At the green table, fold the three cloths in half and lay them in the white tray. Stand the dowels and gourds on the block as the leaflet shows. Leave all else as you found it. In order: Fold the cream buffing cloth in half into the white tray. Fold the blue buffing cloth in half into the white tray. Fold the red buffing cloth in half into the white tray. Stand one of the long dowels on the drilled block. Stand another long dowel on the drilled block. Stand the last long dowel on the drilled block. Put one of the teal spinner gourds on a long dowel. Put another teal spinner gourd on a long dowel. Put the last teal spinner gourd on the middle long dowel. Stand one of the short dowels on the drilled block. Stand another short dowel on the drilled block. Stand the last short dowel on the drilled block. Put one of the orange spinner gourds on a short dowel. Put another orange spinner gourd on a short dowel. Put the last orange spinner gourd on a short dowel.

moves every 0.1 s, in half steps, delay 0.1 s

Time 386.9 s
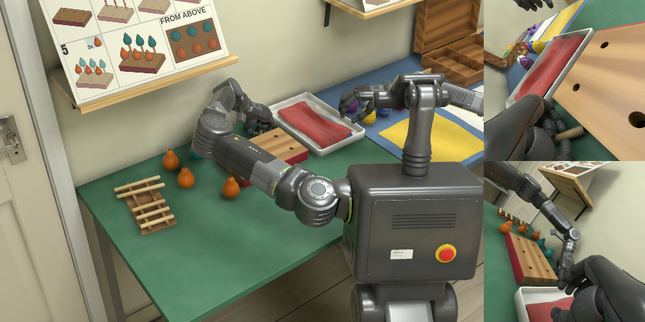C538 R583737606450587505414450508027t515526625i521567626m504568625r488568622l473569609e695716567 L516770626503599512403505478003t517468607i518443608m506457575r490460566l478461560e480711543

Lt501496499i501504499m500500497r500500497
Lt500497499m500500497r500500497l501500497
Lm500500497r500500497
Li500504498m500500497r500500497
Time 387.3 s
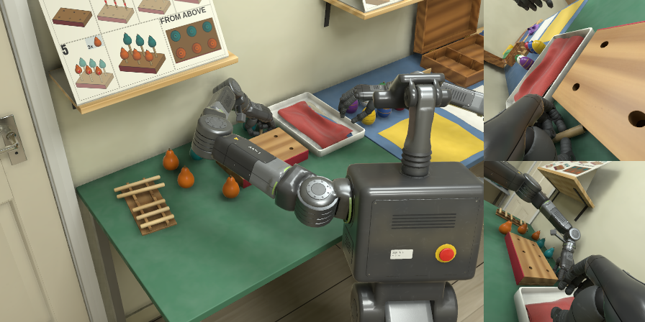C538 R583737606451587505414450508027t515526625i521567626m504568625r488568622l473569609e695716567 L516770627503599512403505478001t518466606i519443608m506457571r490460563l479461557e480711543

Lm500500497r500500497l500499498
hold
L502492499m500500497r500499498
L502484499m500499498l500499499
